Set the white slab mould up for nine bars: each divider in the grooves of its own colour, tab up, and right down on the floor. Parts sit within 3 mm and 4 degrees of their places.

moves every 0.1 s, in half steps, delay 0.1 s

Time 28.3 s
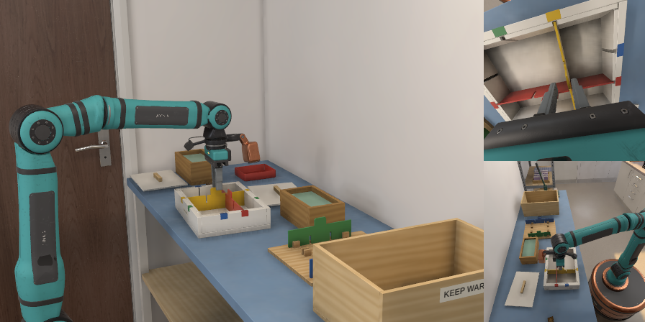C514 R480645761500600500469500595027

R586460386
R590476378500496500500
R591488377
R593494375
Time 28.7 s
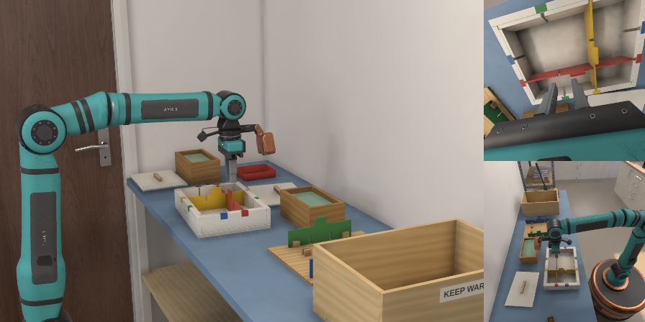C514 R493639744500600501468499595027

R593498375498498499500
R593498375
R593500375498496499500
R595498376
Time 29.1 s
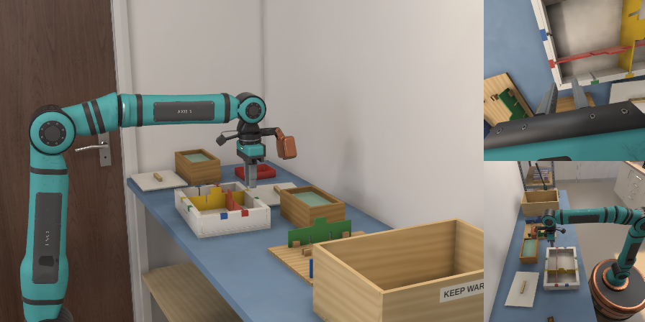C514 R508638724500600500467499594027

R595500376
R595498376499498498500
R593500375498496499500
R593500375
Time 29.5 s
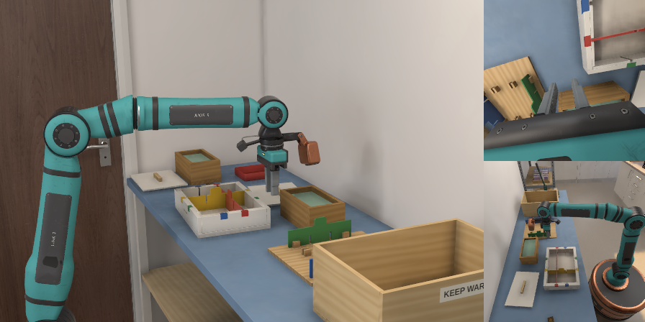C514 R523638705500600500465500594027

R593500375
R594500378500498500500
R592498377
R592498377501496498500
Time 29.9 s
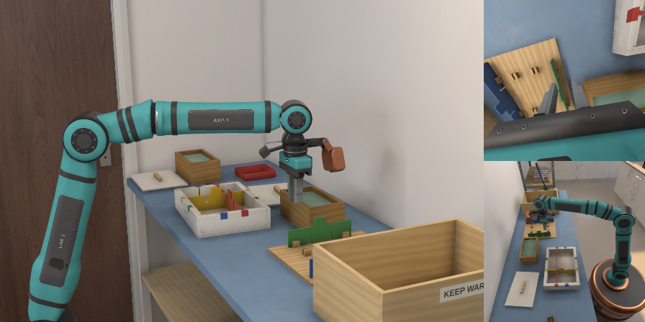C514 R538638686499600500464499593027

R592500377
R592502377
R592504377498498499500
R591506381
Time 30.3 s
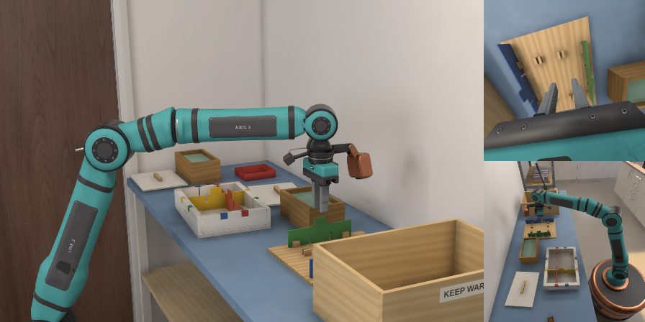C514 R553638666500600501462499593027

R588512386498498499500
R577516400498498499500
R559522419
R539522447
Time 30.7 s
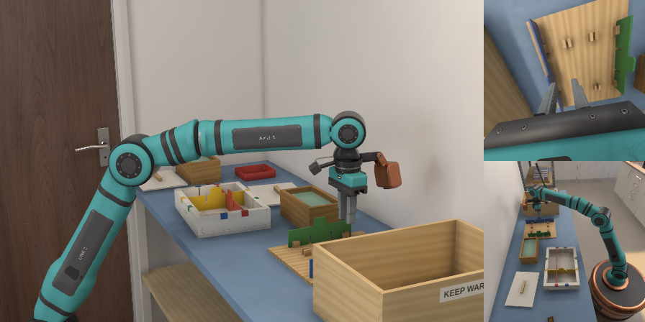C514 R567641649500600501461499592027

R521520471
R507516490
R502510499
hold
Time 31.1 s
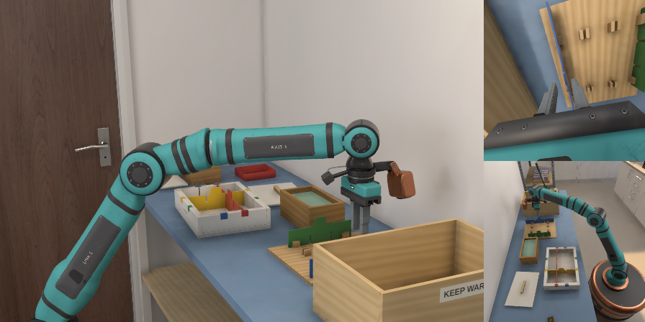C514 R571644643500600500461500592027

R498500501
hold
hold
hold
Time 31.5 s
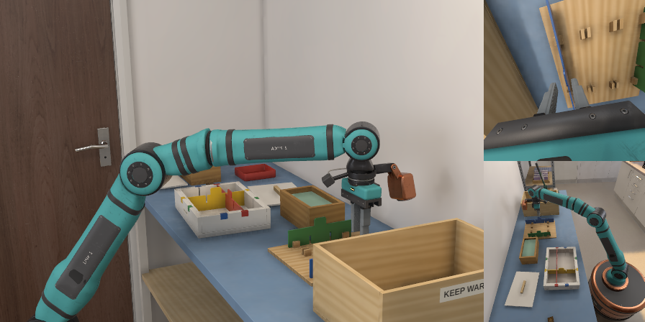C514 R571645643500600500461500592027

hold
hold
R499498504
R498498506
hold
R496496505
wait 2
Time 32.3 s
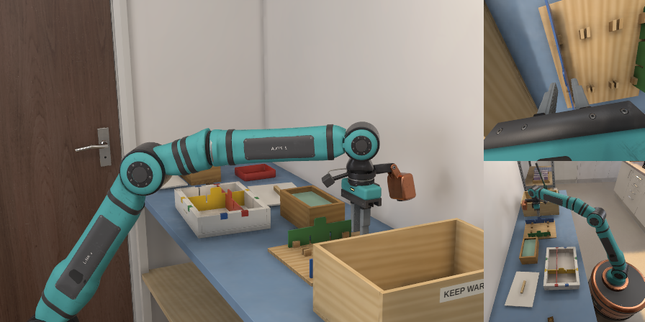C514 R571645644500600500461500592027

hold
R497524503
R498550506
R498574506
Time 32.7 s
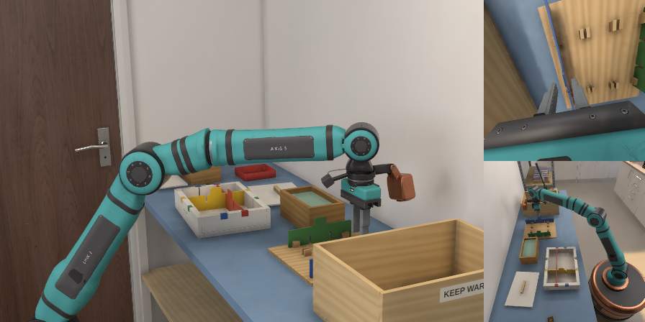C514 R571648644500600500461500592027

R499580504
R498570501
R498554501
R498532501
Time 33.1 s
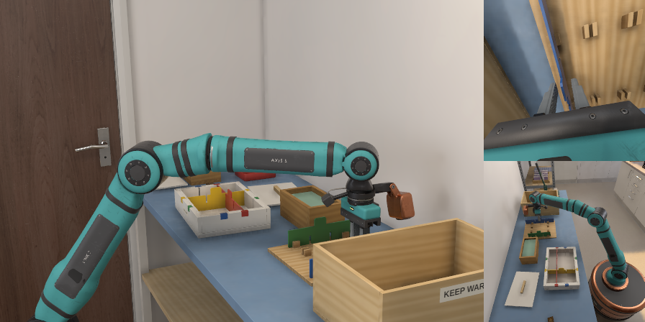C514 R571660644500600500461500592027

R498518501
hold
hold
hold
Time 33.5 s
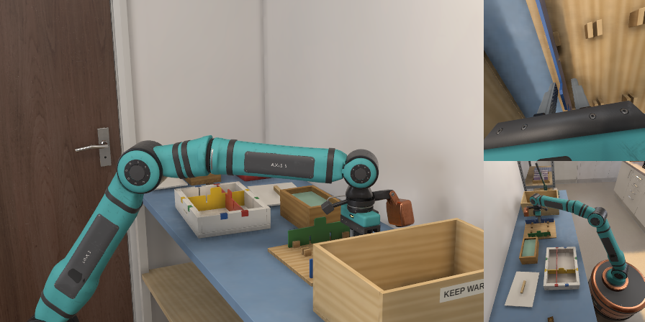C514 R571662644500600500461500592027

hold
R498496501500500500473
hold
hold
hold
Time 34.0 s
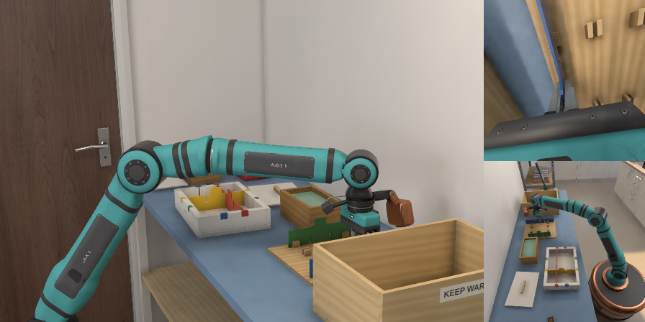C514 R571662644500600500461500592004

R497482503
R497454503
R497418503
R496386505
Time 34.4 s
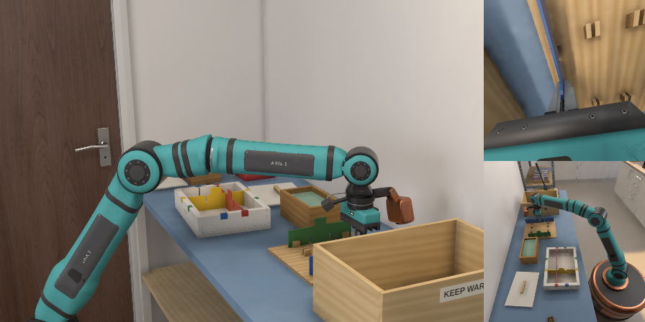C514 R571657644500600500461500592004

R482376518500506500500
R461382541500514500500
R438404567500522500500
R420428589500530500500
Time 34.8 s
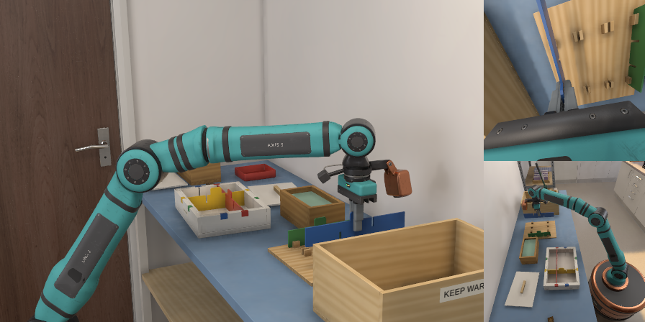C514 R566640649500600500467500594004

R409452598501536498500
R402472605501540498500
R400484606501544498500
R399490608500546500500
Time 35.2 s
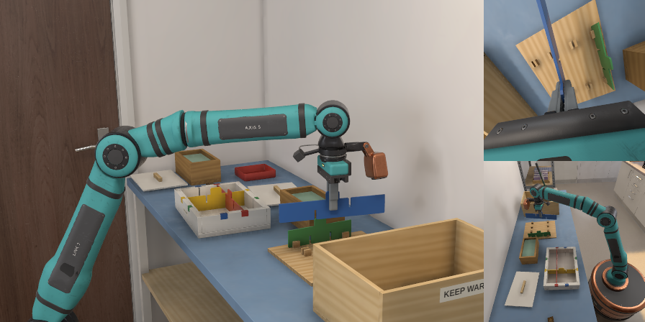C514 R552634665501600500487500599004

R400494606500548500500
R402496607500550500500
R402496605501550498500
R403496603501550498500
